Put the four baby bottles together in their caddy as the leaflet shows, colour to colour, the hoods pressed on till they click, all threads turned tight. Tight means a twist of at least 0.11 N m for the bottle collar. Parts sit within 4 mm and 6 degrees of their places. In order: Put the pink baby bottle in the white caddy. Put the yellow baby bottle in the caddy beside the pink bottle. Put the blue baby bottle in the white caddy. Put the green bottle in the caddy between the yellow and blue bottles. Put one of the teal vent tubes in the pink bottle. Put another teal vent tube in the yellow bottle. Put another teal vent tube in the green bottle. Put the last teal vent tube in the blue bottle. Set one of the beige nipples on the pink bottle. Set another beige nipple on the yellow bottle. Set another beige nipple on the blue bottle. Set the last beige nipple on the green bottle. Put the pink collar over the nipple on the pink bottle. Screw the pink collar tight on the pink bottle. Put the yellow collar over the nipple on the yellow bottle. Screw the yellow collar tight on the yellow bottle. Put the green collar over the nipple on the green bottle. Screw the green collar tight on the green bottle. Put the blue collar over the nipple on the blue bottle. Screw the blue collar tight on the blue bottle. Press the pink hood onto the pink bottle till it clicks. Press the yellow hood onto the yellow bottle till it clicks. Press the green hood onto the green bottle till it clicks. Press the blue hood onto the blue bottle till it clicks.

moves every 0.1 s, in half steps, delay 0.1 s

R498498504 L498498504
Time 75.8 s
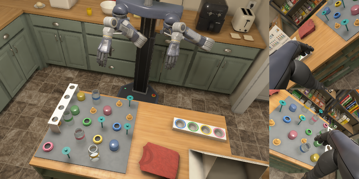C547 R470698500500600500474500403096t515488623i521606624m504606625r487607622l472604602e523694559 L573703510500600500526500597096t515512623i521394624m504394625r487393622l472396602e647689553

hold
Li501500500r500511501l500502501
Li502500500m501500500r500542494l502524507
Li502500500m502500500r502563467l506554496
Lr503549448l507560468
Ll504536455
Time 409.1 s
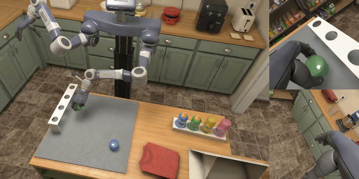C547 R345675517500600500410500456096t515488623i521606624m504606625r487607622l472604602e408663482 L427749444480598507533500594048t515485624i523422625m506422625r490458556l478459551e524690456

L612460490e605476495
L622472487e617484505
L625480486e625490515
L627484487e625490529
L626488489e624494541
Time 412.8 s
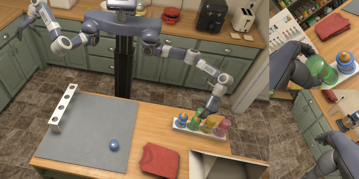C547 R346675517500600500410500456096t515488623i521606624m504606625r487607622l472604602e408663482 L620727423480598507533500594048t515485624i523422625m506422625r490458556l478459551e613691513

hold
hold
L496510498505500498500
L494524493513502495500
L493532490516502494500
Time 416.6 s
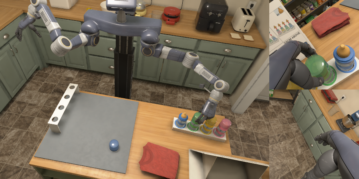C547 R346675517500600500410500456096t515488623i521606624m504606625r487607622l472604602e408663482 L619739422480598507534500594054t515489624i525420626m506421625r490457556l478459551e612698513

Lt500502500i500496500m500497500
Lt500506500i499493500m500493500r500501502l500501501
Lt500504500i499496500r500502504l500501504
Lt500501500m500497500r500501503l500501503
L500494500t500502500i500498499m500497500r500501506l501502503
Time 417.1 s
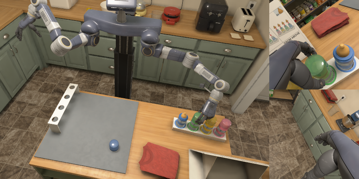C547 R346675517500600500410500457096t515488623i521606624m504606625r487607622l472604602e408663482 L619739423480598507535500594065t515494624i524414626m506414625r490459559l478460554e612698513

L499476502r500501505l501502503e501484498
L497456503t500501500i500498500r500501505l501501503e502472501
L485450500498502499500r500500502
L466454493r500500501l500500501
L433464483499502497500l500500501
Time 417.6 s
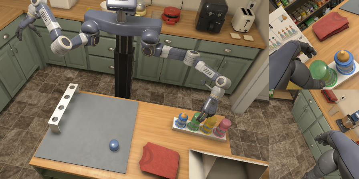C547 R346675517500600500410500456096t515488623i521606624m504606625r487607622l472604602e408663482 L617730422481598506536501593069t515495624i524412626m506412625r490460566l479461558e612694513

L402476473500502496500e499488497
L382484468497502497500l500499501e498490490
L376492468497504497500e495488478
L375496470497504497500e492488470
L375498470498504495500e489486457
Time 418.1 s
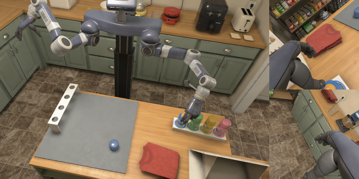C547 R346675517500600500410500456096t515488623i521606624m504606625r487607622l472604602e408663482 L585726412485599506538501592068t515495624i524412626m506411625r490460566l479461559e612689509

L374496467498504495500e481484445
L375498465497504497500e476484441
L376498468497504497500e470480436
L378498469498504495500e462476430
L378498469496504494500e455478429
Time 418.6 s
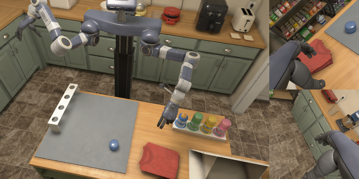C547 R346675517500600500410500456096t515488623i521606624m504606625r487607622l472604602e408663482 L554726404489599505542500591068t515495624i524412626m506411625r490460566l479461559e606685496

L376498468495504496500e447480428
L376498468495504496500e437480425
L378498469495504496500e428486426
L379502467495504496500e419488428
L382510468497504497500e411494431
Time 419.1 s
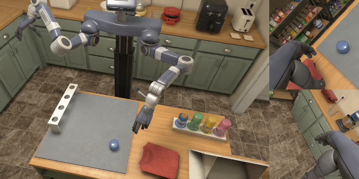C547 R346675517500600500410500456096t515488623i521606624m504606625r487607622l472604602e408663482 L520726394494600503545500589068t515495624i524412626m506411625r490460566l479461559e591679476

L393522473497504497500e417502445
L407538477497502497500
L425554481497502497500
L441568484497504497500
L461580489496502498500
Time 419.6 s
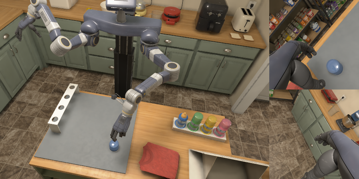C547 R346675517500600500410500456096t515488623i521606624m504606625r487607622l472604602e407663482 L493738386499600501549500587068t515495624i524412626m506411625r490460566l479461559e566683460

L477584496496502498500e470540489
L489568499e481526494
L497544501e490520498
L501520503e495516498
hold
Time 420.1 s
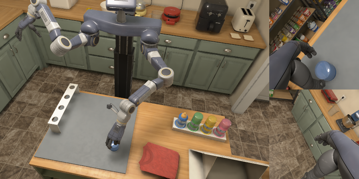C547 R346675517500600500410500456096t515488623i521606624m504606625r487607622l472604602e407663482 L489754384500600500549500587068t515495624i524412626m506411625r490460566l479461559e562690458

hold
hold
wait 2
L504500502
L505500502
hold
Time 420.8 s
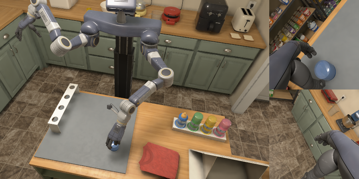C547 R346675517500600500410500456096t515488623i521606624m504606625r487607622l472604602e407663483 L489754384499600500549500587068t515495624i524412626m506411625r490460566l479461559e562691458

hold
hold
L501514503
L501532503
L499544502
L501548503499500497500t500495500i500503500m500504500
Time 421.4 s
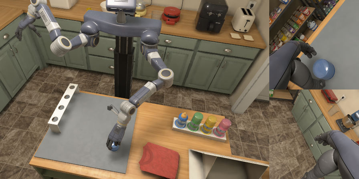C547 R346675517500600500410500456096t515488623i521606624m504606625r487607622l472604602e407663483 L490758385499600500549500587068t515495624i524412626m506411625r490460566l479461559e562693458

L501540503i500504500m500505500
L501526503t500495500i500504500m500505500
Lt500495500i500504500m500505500
L501502503i500505500m500505500
Lt500496500i500505500m500505500
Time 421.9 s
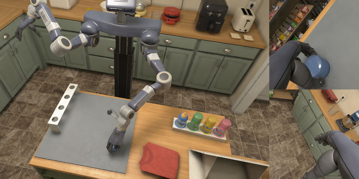C547 R346675517500600500410500456096t515488623i521606624m504606625r487607622l472604602e407663483 L490767385501600500549500587057t515489624i524416626m506418625r490460566l479461559e560698458

Lt499501500i500505500m500499500
Lt500497500i500501500m500501500
Lt500488499i499504499m500505499r500500498l500500498
L503496503t501480497i499507499m500509498r500500497
L506480505t501479497i499509499m500509498r500500497l501500497e504488500
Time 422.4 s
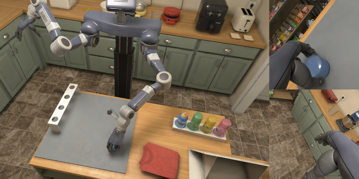C547 R346675517500600500410500456096t515488623i521606624m504606625r487607622l472604602e407663483 L490767385501600500549500587053t515487624i524420625m506420625r490460565l478461559e560698458

L516462507t502479497i499511499m500511498r500500497e518476504
L546450519i499512499m500512498r500500497l501499498e550470516
L580446532r500500497l501499498e577468529
L601446539r500500497l500500498e593470542
L610452543l500500498e592476553
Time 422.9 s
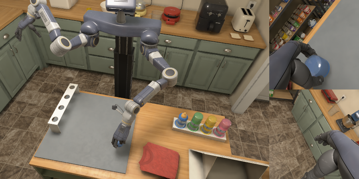C547 R345675517500600500410500456096t515488623i521606624m504606625r487607622l472604602e407663483 L499757388501600499549500587048t515485624i524422625m507422625r490460560l479460555e571691462

L614456545r500499498l500500498e590480563
L614460545e586482572
L614462545502500501500e574486573
L614460545r499499499l500499499e567488579
L614460545e561496583
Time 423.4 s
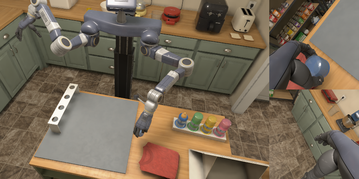C547 R346675517500600500410500456096t515488623i521606624m504606625r487607622l472604602e407663483 L530746400500600499549501587048t515485624i524422626m507422625r491459558l479460552e596685481

L614458545e552496583
L614460545m499509498r500499499l500499499e545500584
L613460547e536506580
L614460545e528506574
L614462545e520502571
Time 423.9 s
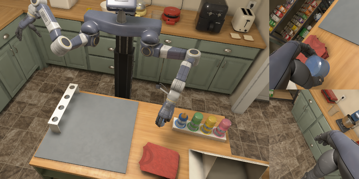C547 R346675517500600500410500456096t515488623i521606624m504606625r487607622l472604602e407663482 L561735412500600499549501587048t515485624i524422626m506422625r490458556l478458551e610684505

L612462544e515500564
L610464543e511506553
L596470539e507504543
L577484533e504504526
L548500520e501504516
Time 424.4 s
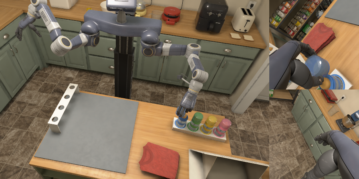C547 R346675517500600500410500456096t515488623i521606624m504606625r487607622l472604602e407663482 L591725424500600499549501587048t515485624i524422626m506422625r490458556l478458551e614686522

L522510510
L506510505
hold
hold
hold
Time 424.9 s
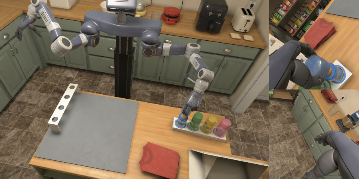C547 R346675517500600500410500456096t515488623i521606624m504606625r487607622l472604602e408663483 L598727427500600500549500587048t515485624i524422626m506422625r490458556l478458551e614687525

hold
L499498502
L497496501
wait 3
L497512501506500496500
L496526498511500494500
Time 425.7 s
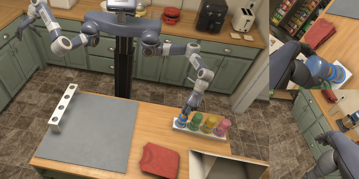C547 R346675517500600500410500456096t515488623i521606624m504606625r487607622l472604602e408663483 L598726427500600500549500587048t515485624i524422626m506422625r490458556l478458551e614687525

L495534496515502491500
L494534493518500490500
L494528493518500490500
L495520496515500491500
L496514500t500479496i499510498r500499500
